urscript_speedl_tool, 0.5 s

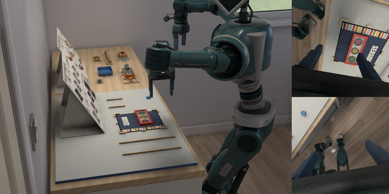R 165 613 1997, 0 100 0, 39 0 92, 110. L 56 714 1625, 0 100 0, -98 0 -20, 80. Base. Camera 871, -1 41 91, 100 2 0

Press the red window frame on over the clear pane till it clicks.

speedl(in_tool([0.000, 0.000, 0.000, 0.00, 0.00, 0.00]), a=5) # right
rq_move(0) # right
speedl(in_tool([0.013, -0.024, -0.019, 0.00, 0.00, 0.00]), a=5) # left
rq_move(70) # left
set_base([0.000, 0.000, 0.000])
